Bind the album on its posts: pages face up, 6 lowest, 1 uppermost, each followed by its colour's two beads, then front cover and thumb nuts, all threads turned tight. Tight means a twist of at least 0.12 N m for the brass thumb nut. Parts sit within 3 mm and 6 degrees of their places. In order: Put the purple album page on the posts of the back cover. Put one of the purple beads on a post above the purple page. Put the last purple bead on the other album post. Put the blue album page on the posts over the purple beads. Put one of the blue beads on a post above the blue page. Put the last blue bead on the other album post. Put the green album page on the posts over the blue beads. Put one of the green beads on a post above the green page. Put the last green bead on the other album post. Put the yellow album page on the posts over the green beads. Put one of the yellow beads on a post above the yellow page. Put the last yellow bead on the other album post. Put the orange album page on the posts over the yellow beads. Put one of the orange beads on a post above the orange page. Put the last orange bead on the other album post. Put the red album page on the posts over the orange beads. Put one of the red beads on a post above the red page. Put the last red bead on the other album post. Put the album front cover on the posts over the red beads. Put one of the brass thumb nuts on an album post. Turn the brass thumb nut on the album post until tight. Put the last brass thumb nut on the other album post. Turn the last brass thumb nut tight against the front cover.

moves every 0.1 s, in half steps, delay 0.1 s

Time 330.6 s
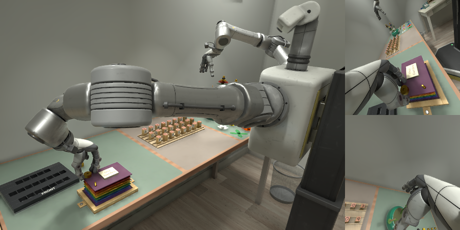C522 R556561586500600500468500595104t509490633i525612635m507613635r489613631e650521579 L439617412500600501455501410033t515474634i526425636m507425635r489456571e485528342

hold
L503498501498500501500t501496500i500505500m500504500
L503500501497500502500t501495500i500507500m500505500
Lt501495500i500507500m500505500
Lt501496500i500507499m500505500
Lt501496500i500507499m500505500
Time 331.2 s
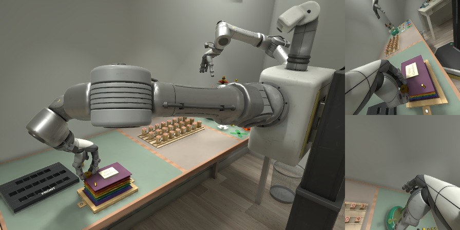C522 R556561586500600500468500595104t509490633i525612635m507613635r489613631e650521579 L438617412499600500455499410022t515469634i526432636m507430635r489456571e485528342

Lt500501500i500502500m500505500
Lt500495499i499503499m500502499
L503498501500502500500t502484495i498507497m500506496r500500498
L503498501500516500500t503475492i498511496m499509495r500500497
L501496502500530500500t502476492m499510496r500500497
L500496500500536500500t502476492i498512496m500511496r500500497
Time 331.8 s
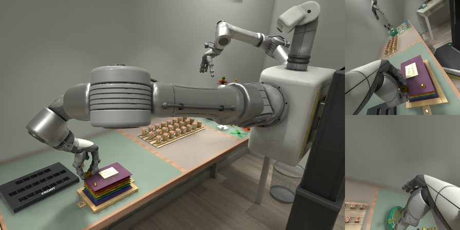C522 R556561586500600500468500595104t509490633i525612635m507613635r489613631e650521579 L439617412499600500451499413017t516467634i525435635m507433635r489456569e484529343

L503496501500536500500t502474491i498514495m500512495r500500497
L503496501500524500500t502474491r500500497
Lt502474490m500511495r500499497
Lt502474490r500499497
Lt502475490r500499497
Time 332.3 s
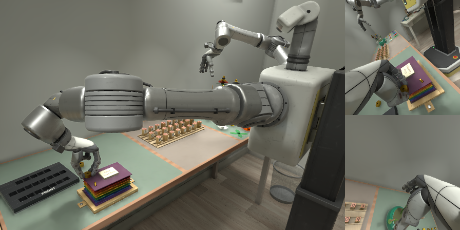C522 R556561586500600500468500595104t509490633i525612635m507613635r489613631e650521579 L438617412500600500432500426016t516466634i527435636m506434635r489456565e481532347

Lt502475490i496515494r500499497
Lt502475491
L503498501t502475491r500499499
L504500502t502475491
Lt502475491
Lt502474491m500510496
Lt502474491m500509496
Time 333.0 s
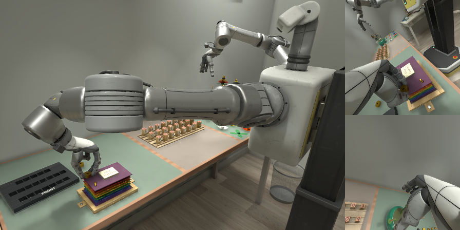C522 R556561586500600500468500595104t509490633i525612635m507613635r489613631e650521579 L438617412500600500432500427016t516467634i526434635m506434635r489454560e481532347

Lt502474491
L503496501500508500500t502472489i497516494m500510495
L503496501500518500500t502471489
L504498502500526500500t502471489
L503498501500530500500t502472489
L503498501500524500500t502472489m500509496
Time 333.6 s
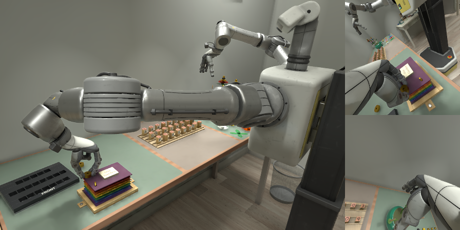C522 R556561586500600500468500595104t509490633i525612635m507613635r489613631e650521579 L438617412500600500424500435016t516467634i526434635m507435634r489454560e479534349

Lt502472489
Lt502472489i497517494
Lt502472489
Lt502472489
Lt500485495i499509497m500504498
Lt500501500i500501500m500501500
Li500499500m500499500
hold
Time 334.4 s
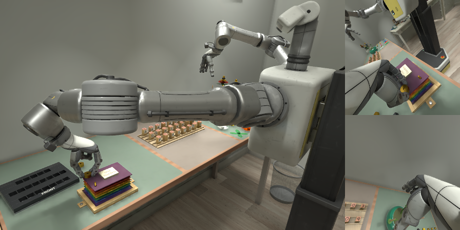C522 R556561586500600500468500595104t509490633i525612635m507613635r489613631e650521579 L438617412500600500418500443017t516467634i526434636m506435634r489454560e478535350

Lt500499500i499499500m500498500
Lt500500499i500499500
Lt500503500i500494500m500495500
Lt499504499i500492499m500493500r500502505
Lt499504500i500495499m500493500r500501506
Lt500501500i500499500m500497501r500501506
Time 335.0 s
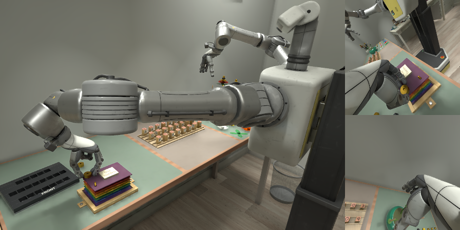C522 R556561586500600500468500595104t509490633i525612635m507613635r489613631e650521579 L438617412500600500418500443027t515472634i526428636m506429634r489454562e478535350

Lr500501506
hold
Lr500501503
hold
Lr500500501
Lt500498501i500504500m500503500
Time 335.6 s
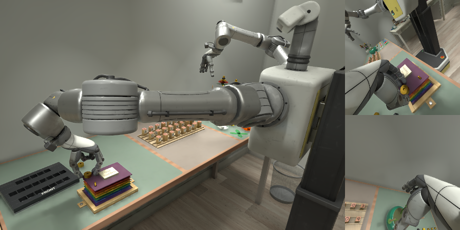C522 R556561586500600500468500595104t509490633i525612635m507613635r489613631e650521579 L438617412500600500418500443030t515473634i526426636m506426635r489457571e478535350

L501496497t501497501i500505500m500505500
Lt501496500i500506500
Lt501495500i500506500m500505500
Lt501495500i500506500m500505500
Lt500499500i500500499m500505500
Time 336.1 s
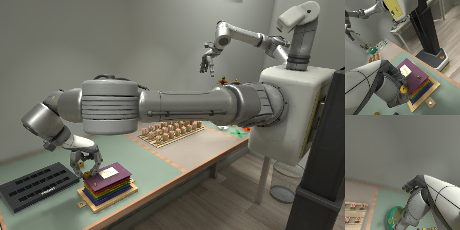C522 R556561586500600500468500595104t509490633i525612635m507613635r489613631e650521579 L438617412500600500418500443020t515469634i526433636m506432636r489456571e478535350

Lt501488496i499507497m500505497r500500499
Lt502476491i498512495m500510494r500500497
L503498498498508501500t503475491i498513496
L504498500499524503500t502476491m500511495r500500497e488504519
L503498501501534502500t502477492r500500497
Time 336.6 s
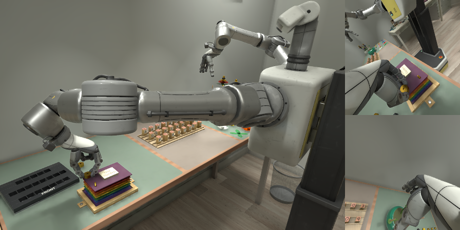C522 R556561586500600500468500595104t509490633i525612635m507613635r489613631e650521579 L438617412500600500417499445016t516466634i526434635m507434634r489456569e478535351

L503498501500534500500t502474490i497514495m500512495r500500497
L503498501500534500500t503471488i496516494m499514494r500500497
L503498501500536500500t503467486i496517494m499516493r500499497
L503496501500530500500t503467486r500499497
Lt503468486i498518493r500499497
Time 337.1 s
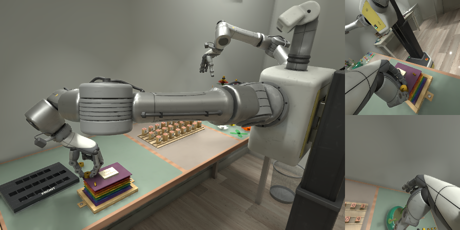C522 R556561586500600500468500595104t509490633i525612635m507613635r489613631e650521579 L438617411499600501403500476015t516466634i525434635m505433635r489456564e475538356

Lt503468487
Lt503468486r500499498
Lt503468486i497514494m501517492
Lt502477492i497509497m501512495
Lt500493498i499502499m500504498r500500501
Lt500501500i500499500m499500500r500501501
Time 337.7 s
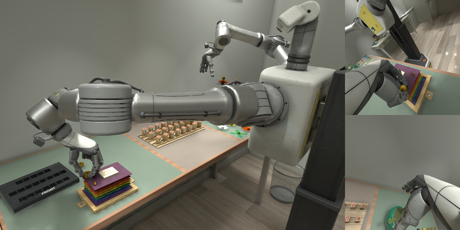C522 R556561586500600500468500595104t509490633i525612635m507613635r489613631e650521579 L438617411500600500402500479014t516465634i526438635m506433635r489454560e474538357

Lm499500500
Li500499500m500499500
Lt500500499i500499500m500499500
Lt500502500i500496500m500496500
Lt499506500i500490500m501493500r500501503
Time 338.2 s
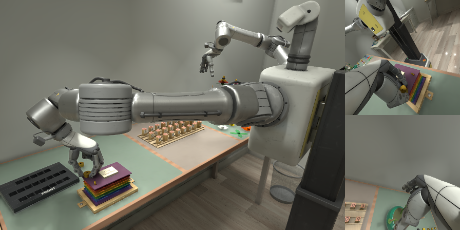C522 R556561586500600500468500595104t509490633i525612635m507613635r489613631e650521579 L438617412499600500402500480019t515469634i526435635m505431635r489455561e474538357

Lt499506500i500490500r500501506
Lt499504500i499493500m501497500r500501506
Lt500501500i499498500m501500500r500500506
Lt500499501i499500501r500500504
hold
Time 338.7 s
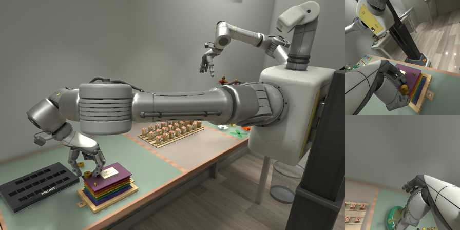C522 R556561586500600500468500595104t509490633i525612635m507613635r489613631e650521579 L438617412499600500402500480033t514474634i526425635m506425635r489457569e474538357

Lt500499500
Lr500500501
L503494501t500501500i500499500m500498500
L503482501t499504500i500497500m500496500
L500470507500496500500
L484474532498484501500t500502500
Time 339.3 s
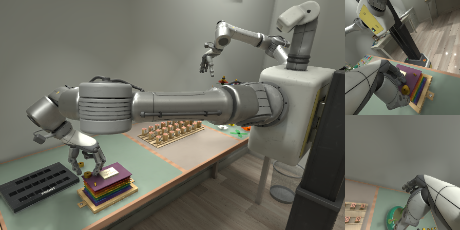C522 R556561586500600500468500595104t509490633i525612635m507613635r489613631e650521579 L438615412499600501402499479036t514476634i525423636m506423635r489456571e474538357

L470490559498476501500
L461512576500470500500e469526562
L457526584500466500500e468530572
L455530585500466500500
L457534584501466502500
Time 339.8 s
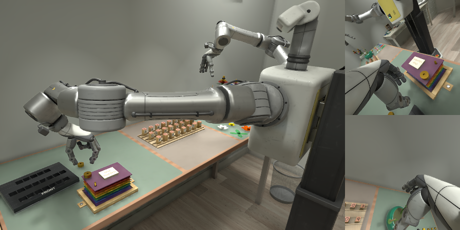C522 R556561586500600500468500595104t509490633i525612635m507613635r489613631e650521579 L428616430500600499411500455039t514477634i525422636m506421635r489456571e469542368

L458534583501466502500
L461534576501468502500
L467532566499472503500
L474528550500478504500e492518558
L483520531502486503500e497514539
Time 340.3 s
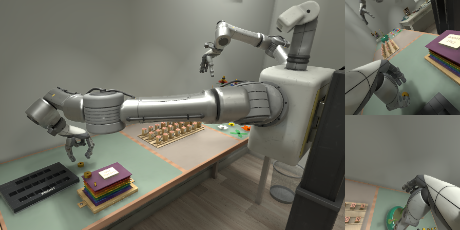C522 R556561586500600500468500595104t509490633i525612635m507613635r489613631e650521579 L417626451501600499427500432039t514477634i525422636m506421635r489456571e464552387

L493512516501492502500e499512526
L500508507501496502500e499512517
L501504502501498502500
hold
hold
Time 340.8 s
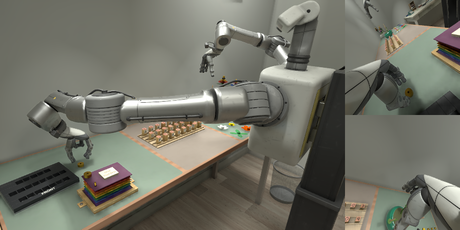C522 R556561586500600500468500595104t509490633i525612635m507613635r489613631e650521579 L415629454500600499431500427039t514477634i525422636m506421635r489456571e464554392

L502498499
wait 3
L502504499
L502512499
L503518498
L503520498
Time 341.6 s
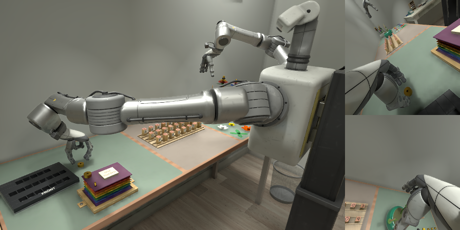C522 R556561586500600500468500595104t509490633i525612635m507613635r489613631e650521579 L415631454500600499431500427039t514477634i525422636m506421635r489456571e464555393

L503518498501500502500
L502514499
L502508499
hold
L503500501
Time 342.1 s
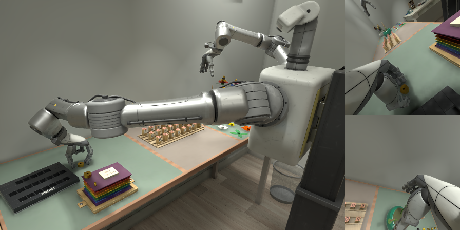C522 R556561586500600500468500595104t509490633i525612635m507613635r489613631e650521579 L415636454500600500431500427039t514477634i525422636m506421635r489456571e464558394

hold
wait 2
L503496498t501496500i500504500m500503500
Lt501494500i500506500m500505500
L503498498i500506500
Lt501495500i500506500m500505500
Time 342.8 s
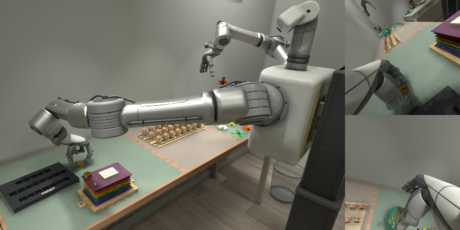C522 R556561586500600500468500595104t509490633i525612635m507613635r489613631e650521579 L415636454499600500431499427035t514475634i525424636m506423635r489456571e464558394

Lt501496500i500506500m500505500
Lt501496500i500506500m500505500
Lt501496500i500506500m500505500
Lt500501500i500502499m500505500
Lm500502500
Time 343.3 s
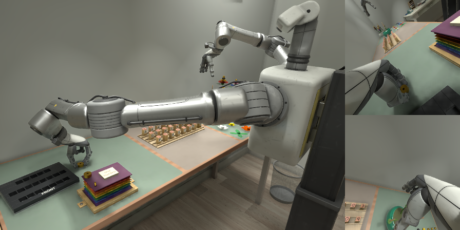C522 R556561586500600500468500595104t509490633i525612635m507613635r489613631e650521579 L415636454499600500431499427020t515468634i526433636m506431635r489456571e464558394

Lt501494499i500504499m500501499r500500499
Lt501488497i499506499m500502498r500500497
Lt501489497i499505499
L504492500t501490498i499505499m500503499r500500497
L504482500t501491498i499506498m500504499r500500497
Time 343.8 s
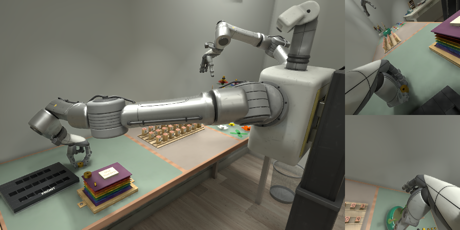C522 R556561586500600500468500595104t509490633i525612635m507613635r489613631e650521579 L415636454499600500431499427018t516467634i526435636m506432635r489456569e464558394

L503466498500496500500t501491498r500500497
L504450495500488500500t501491498r500500497
L512438481500480500500t501490497r500499497e503454450
L523436461500472500500t501489497i499507498m500505498r500499497
L532442444502466499500t501488497r500499497
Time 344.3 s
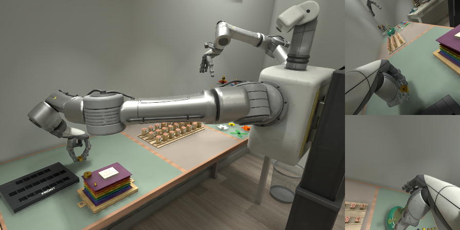C522 R556561586500600500468500595104t509490633i525612635m507613635r489613631e650521579 L416626452499600499438499422018t516467634i526435636m507432635r489456564e465551385

L539454433502462499500t501488497
L542464426502462499500t501488497r500499498
L543470423502462499500t501488497
L543472423502462499500
L544474425500464500500
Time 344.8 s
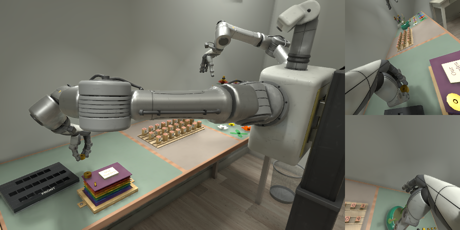C522 R556561586500600500468500595104t509490633i525612635m507613635r489613631e650521579 L426615434499600500468499405017t516467634i526435636m507432635r489454561e475535355

L544474425499464498500
L543472423501462497500
L543474423502462499500
L543478423500464500500
L539490433500468500500e563460461
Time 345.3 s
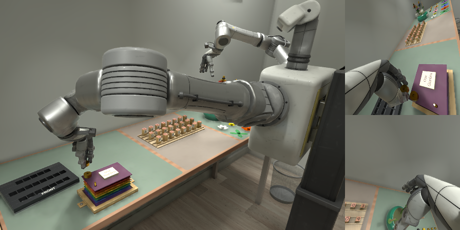C522 R556561586500600500468500595104t509490633i525612635m507613635r489613631e650521579 L437608413500600500504500400017t516467634i526435636m507432635r489454561e494519335

L534506443499472498500
L522514462499478498500
L510518482499486498500
L502516496500492500500
L502510499
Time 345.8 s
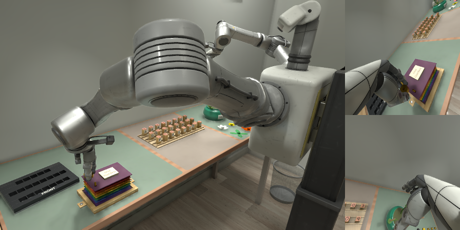C522 R556561586500600500468500595104t509490633i525612635m507613635r489613631e650521579 L444610401500600500527500404017t516467634i526435636m507432635r489454561e505512329

L503502501
hold
L504498500
hold
L502498499
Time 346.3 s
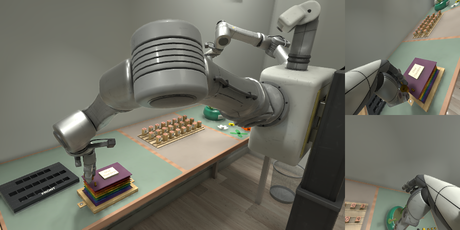C522 R556561586500600500468500595104t509490633i525612635m507613635r489613631e650521579 L444611401500600500529500404017t516467634i526435636m507432635r489454561e505512329

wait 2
L504498500
L508500502
L511500503
L514500504500498500500
L514502504
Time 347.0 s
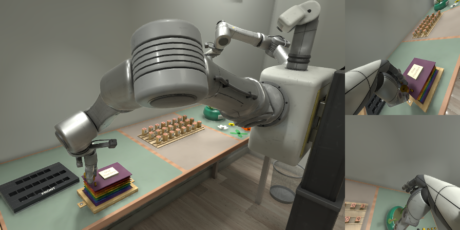C522 R556561586500600500468500595104t509490633i525612635m507613635r489613631e650521579 L445612401500600500529500404017t516467634i526435636m507432635r489454561e505512329

L513502502
L510502501
L507502500
L505504501
hold
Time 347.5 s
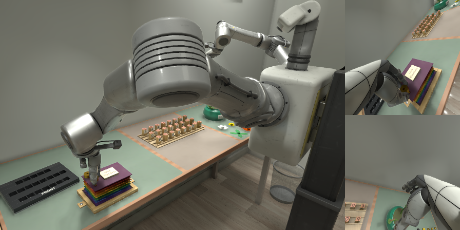C522 R556561586500600500468500595104t509490633i525612635m507613635r489613631e650521579 L448613402500600500529500404017t516467634i526435636m507432635r489454561e505512329

L502502499
L502502499
L502504499
L503504501
L503504501
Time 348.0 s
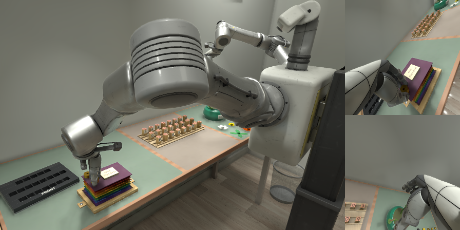C522 R556561586500600500468500595104t509490633i525612635m507613635r489613631e650521579 L448615402500600500529500404017t516467634i526435636m507432635r489454561e504512329

L502504499
L502504499
L503504501
L503504501
L502504499
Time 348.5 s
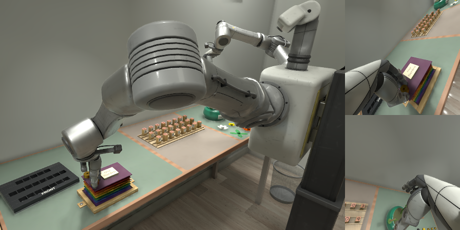C522 R556561586500600500468500595104t509490633i525612635m507613635r489613631e650521579 L448617402500600500529500404017t516467634i526435636m507433635r489454561e504513330

L502504499
L502498499
hold
hold
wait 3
L502500499498528501500t503486496i498508498m500505498r500499500
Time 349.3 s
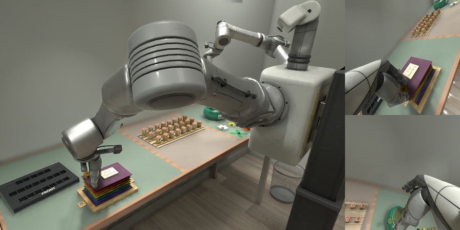C522 R556561586500600500468500595104t509490633i525612635m507613635r489613631e650521579 L448617402500600500529500404017t516467634i526435636m507433635r489454561e503513330

L502500499498556501500t503485496m500506498
L502500499502566499500i498509497
L500498500502580499500
L501498502500594500500t503485495
L501498502500600500500
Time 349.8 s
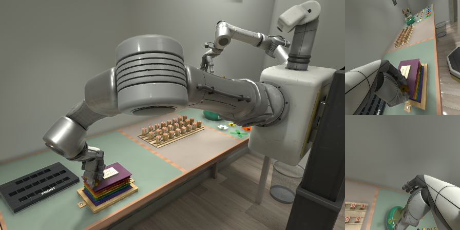C522 R556561586500600500468500595104t509490633i525612635m507613635r489613631e650521579 L448617402499600500481500402017t516467634i526435636m507433635r489453560e497518333

L503500501499602498500
L503498501497602499500
L501498502498602501500
L500498500498602501500e452532556
L501498502497602499500
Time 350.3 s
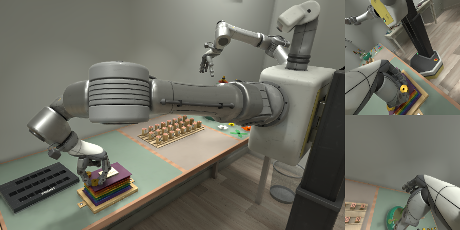C522 R556561586500600500468500595104t509490633i525612635m507613635r489613631e650521579 L448617402499600501409500459017t516467634i526436636m507433635r489453560e483528345

L503498501498602501500
L503498501498602501500e473516541
L503498501498602501500
L501498502498602501500
L500498500498602501500
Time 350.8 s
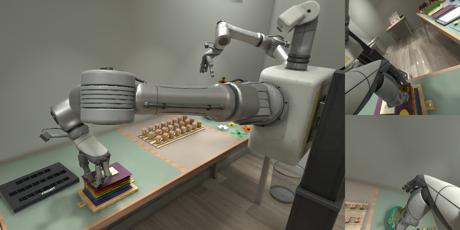C522 R556561586500600500468500595104t509490633i525612635m507613635r489613631e650521579 L448617402500600501414500551017t516467634i526436636m507433635r489453560e476532355

L502498499499596503500
L503498501499562503500
L503498501498524501500
hold
hold
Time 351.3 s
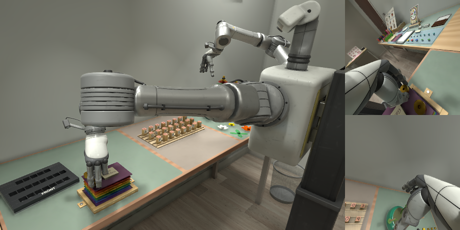C522 R556561586500600500468500595104t509490633i525612635m507613635r489613631e650521579 L448617402500600500464500593017t516467634i526435636m507433635r489453560e475534355

hold
L503496501t502488497i498507498m500505498
Lt501495499i499503499m500502499
L502496499t500501500i500500499m500499500
Li500499500
Lt500501500m500499500
L503498501500492500500i500499500
L502498499500456500500t500502500i500498500m500498500e494496513
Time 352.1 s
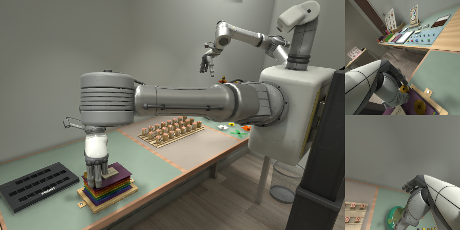C522 R556561586500600500468500595104t509490633i525612635m507613635r489613631e650521579 L448616402500600500464500593021t515469634i526433636m507431636r489453560e475534355

L502498499500416500500t499505500i500493500m500495500r500501503
L503498501501398502500i499492500r500502506
L503498498500394500500t500502500i499495500m500497500r500503507
L502496499502394499500t500499500r500502507
L502498499502392499500i500501500
